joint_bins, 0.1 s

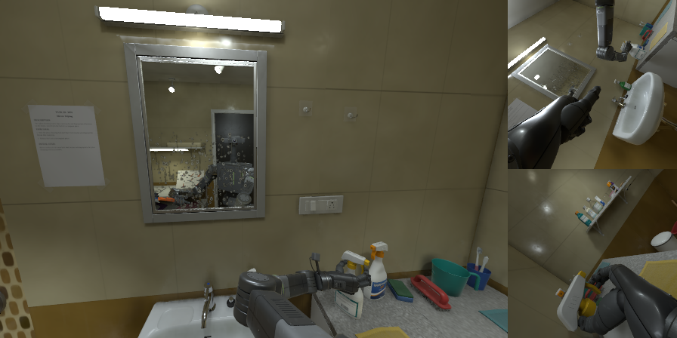R joints 70 18 118 71 -18 43 40, 153 -797 1040, -11 -99 0, -99 11 1, 58, tips 15 10 125, 23 82 126, 6 83 125, -10 41 58, -22 41 53. L joints 10 40 -8 108 109 -57 -86, 429 159 1040, 49 -56 -67, 7 79 -61, 0, tips 69 -93 79, 22 -46 75, 5 -40 69, -11 -40 69, -29 -50 79. Torso joints 394. Base. Head -48 9. Camera 53 -70 1545, 66 -74 -16, -75 -67 0

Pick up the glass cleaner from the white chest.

130 128 127 130 128 127 127 114 127 130 127 128 127 127 128 128 128 128 128 128 128 128 128 128 128 128 128 128 128 128 0 128 128 128 128 128 128 128 128 128 128 128 128 128 128 128 128 128 128 128 128 128
